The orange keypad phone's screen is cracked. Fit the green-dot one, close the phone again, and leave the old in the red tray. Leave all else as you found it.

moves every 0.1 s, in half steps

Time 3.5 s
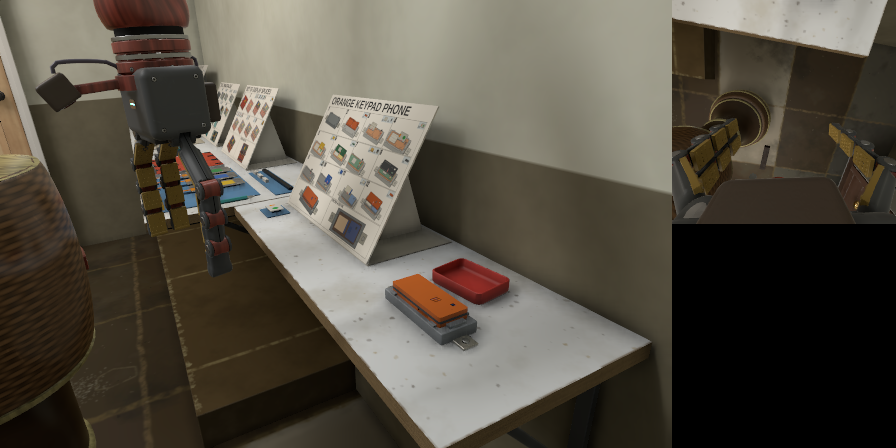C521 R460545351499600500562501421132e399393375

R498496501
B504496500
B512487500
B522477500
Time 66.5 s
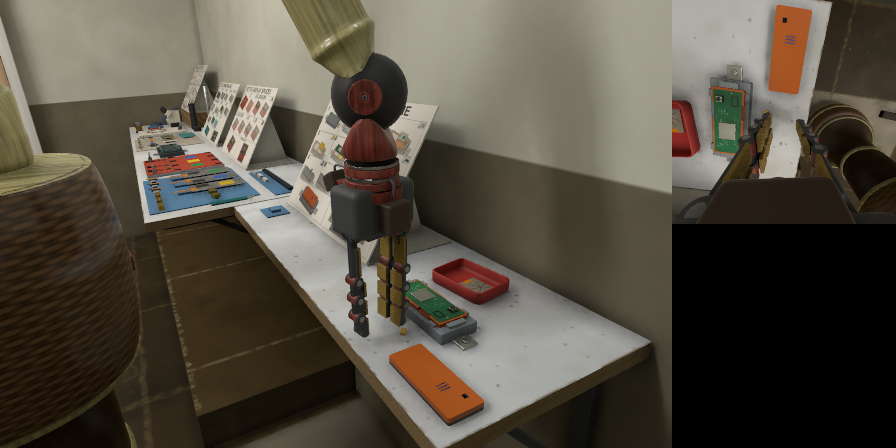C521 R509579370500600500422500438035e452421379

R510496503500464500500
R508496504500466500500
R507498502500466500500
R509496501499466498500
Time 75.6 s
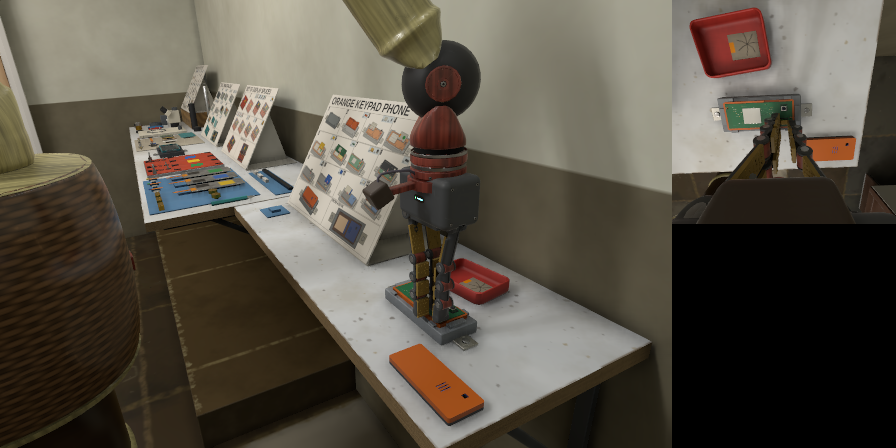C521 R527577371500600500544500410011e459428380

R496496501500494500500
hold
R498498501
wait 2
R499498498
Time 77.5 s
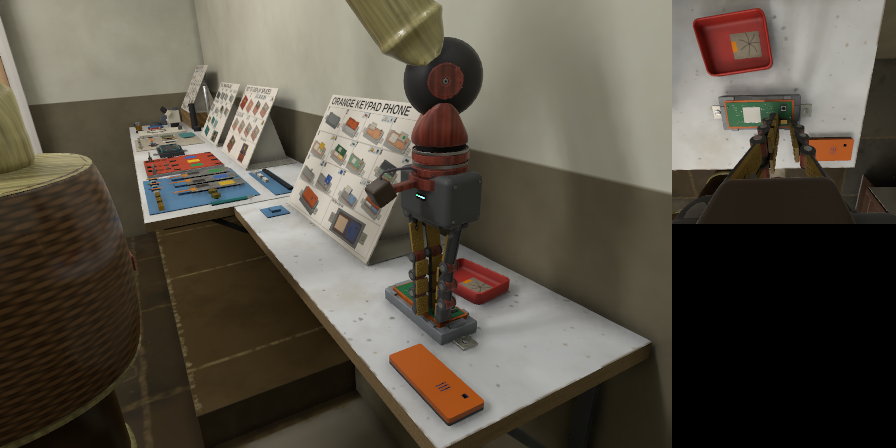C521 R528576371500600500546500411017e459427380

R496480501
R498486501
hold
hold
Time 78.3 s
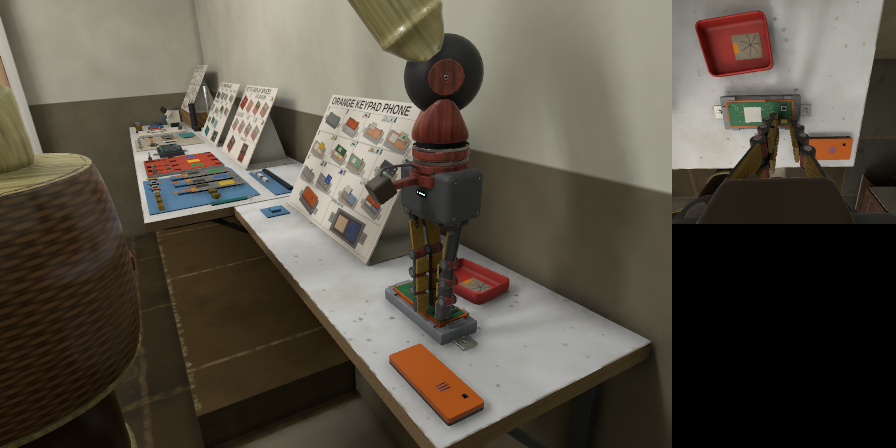C521 R528576371500600500546500411017e459427380

R498506501
hold
R495498504
R496496506
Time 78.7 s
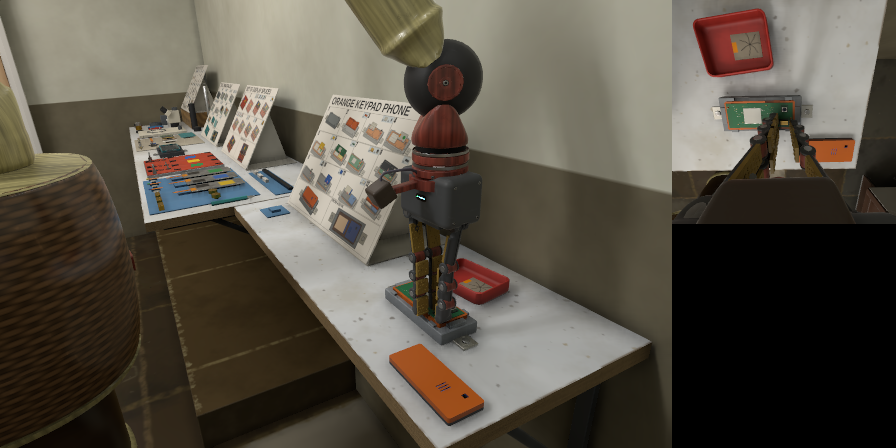C521 R528577371500600500546500411017e459428380

R496496506
hold
hold
hold
R497490499
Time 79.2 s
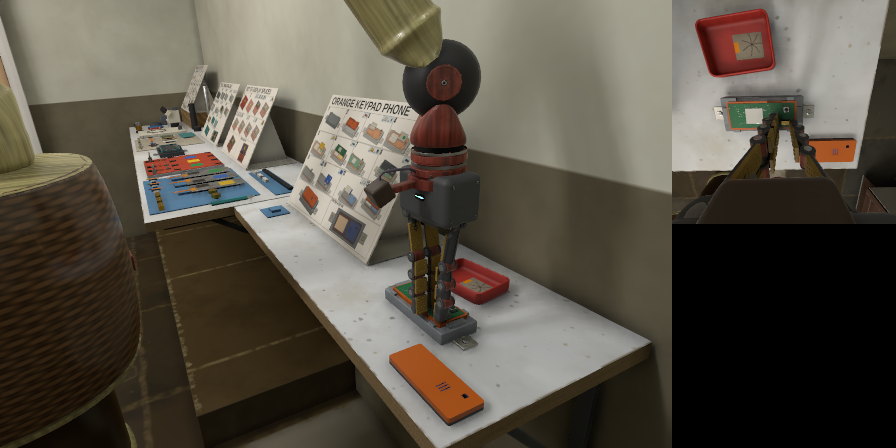C521 R528577372500600500546500411017e459428381

R497484499
R496478495499504498500
R495474491500510500540
R495478487500522500540
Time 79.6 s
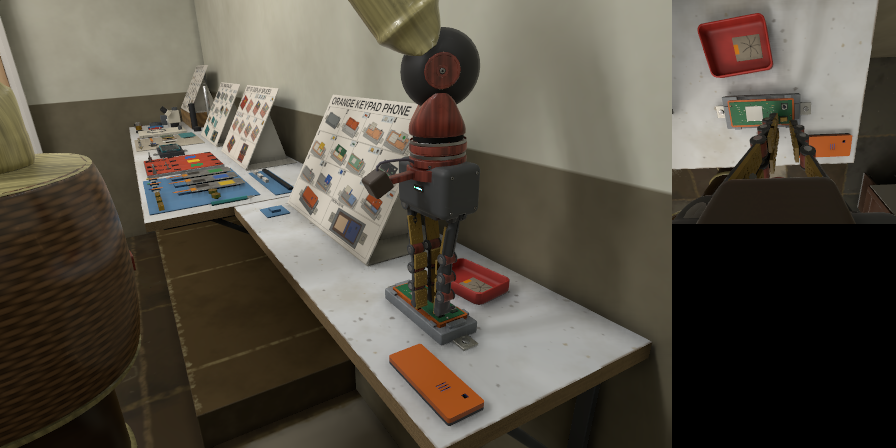C521 R527573371500600500543500410017e458425380

R495486485500532500540
R492494484500538500540
R493496481500538500540
R493496481500538500535
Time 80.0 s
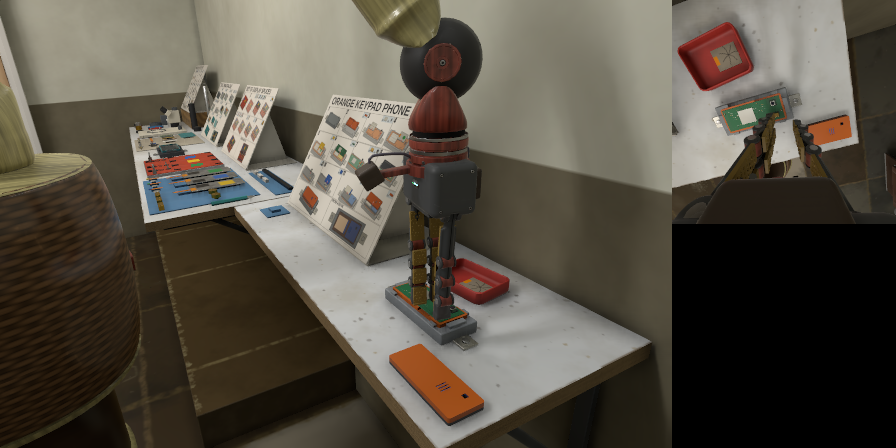C521 R527572367500600500519500402033e457424378

R492496479500538500500
R492496479500538500500
R492496479500538500500
R493496481500538500500
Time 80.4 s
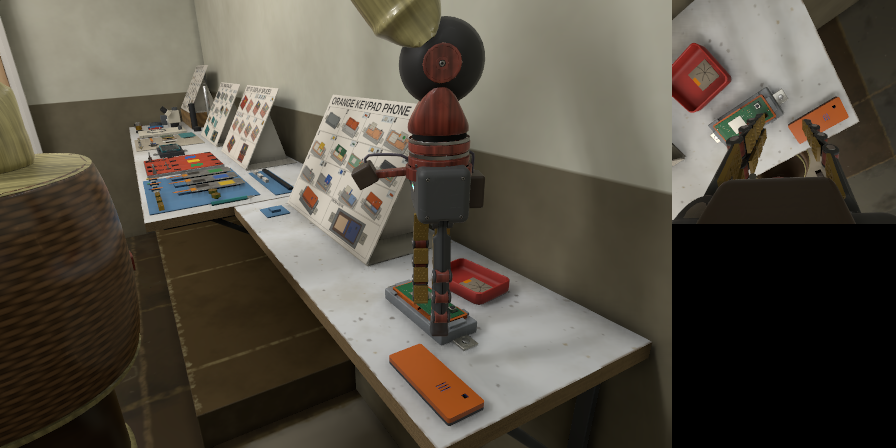C521 R526572363500600500490500400060e456424376

R493496481500538500500
R492496479500538500500
R492496479500538500500
R492496479499536498500
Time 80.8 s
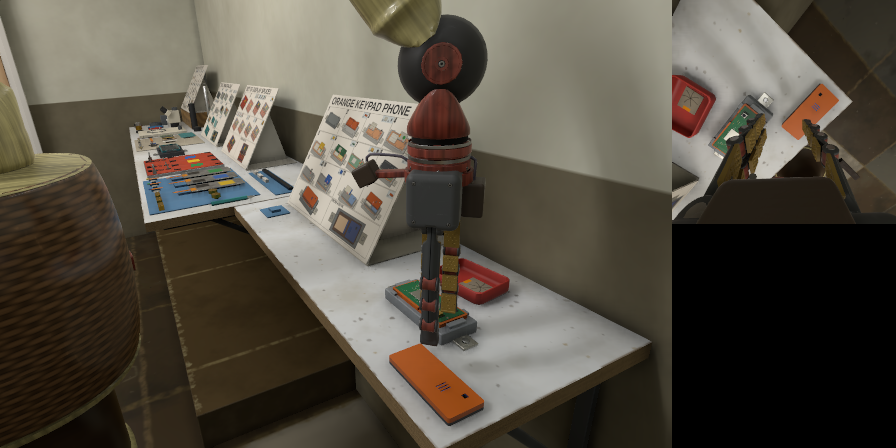C521 R525572358500600500463500407060e456424373

R493496481499536498500
R493496481500538500500
R492496479500538500500
R492496479500538500500
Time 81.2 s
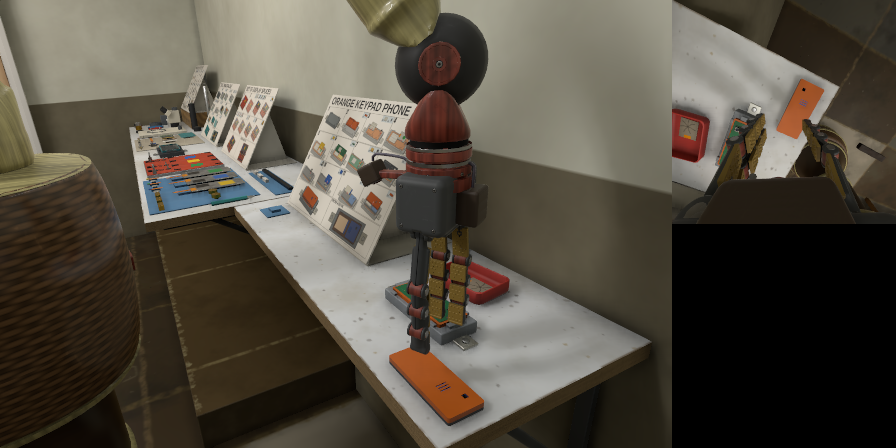C521 R524572354500600500438500421060e455424371

R493496481500538500500
R493496481500538500500
R492496479500538500500
R492496479500538500500
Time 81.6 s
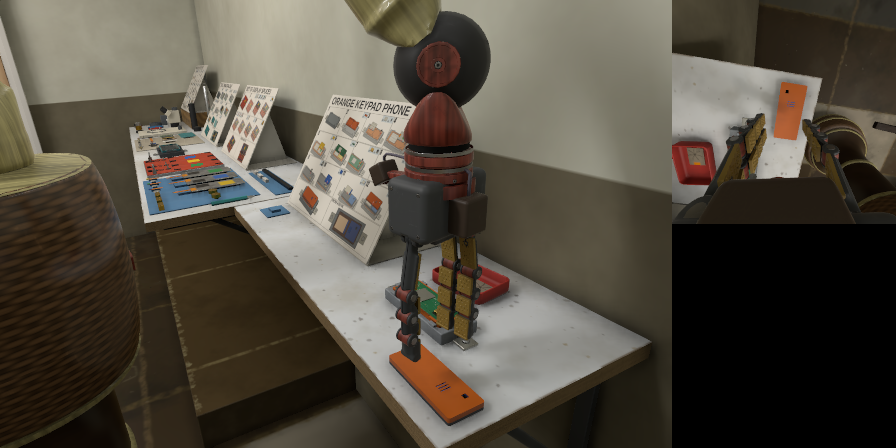C521 R523572350500600500419500442060e455424369

R493496481500534500500
R496496489499520498500
R497496497499508498500
hold
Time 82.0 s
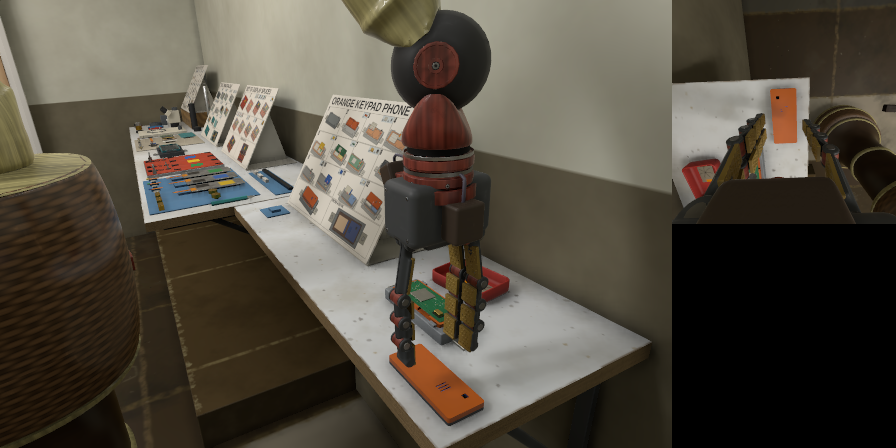C521 R522572347500600500410500456060e454424367

hold
R498508501
R499522498
R499536498
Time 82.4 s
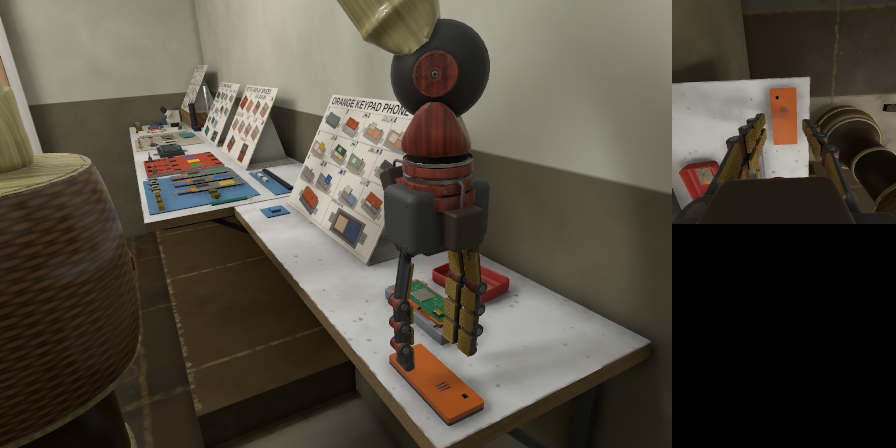C521 R522575347500600500410500456060e455426367

R500538500
R496532501
R496520501
R496508501
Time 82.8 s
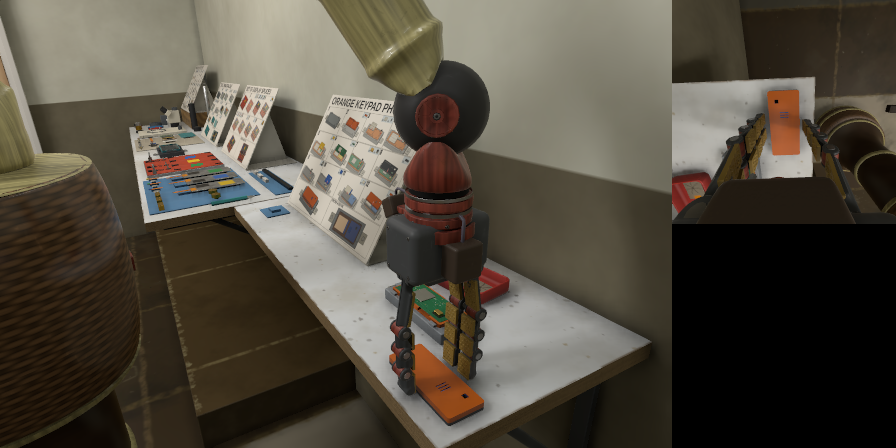C521 R522582347500600500410500456060e458431366

R498500501
hold
R497496499500500500480
hold
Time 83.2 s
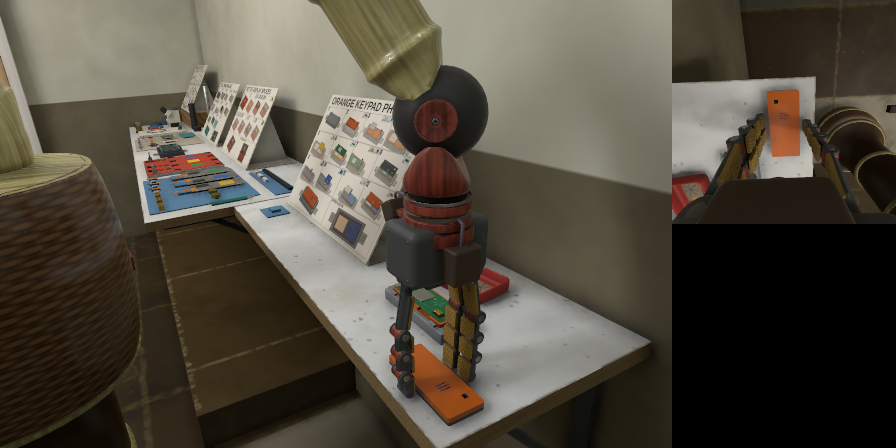C521 R522583347500600500410500456060e458432366

hold
R498496501
hold
hold
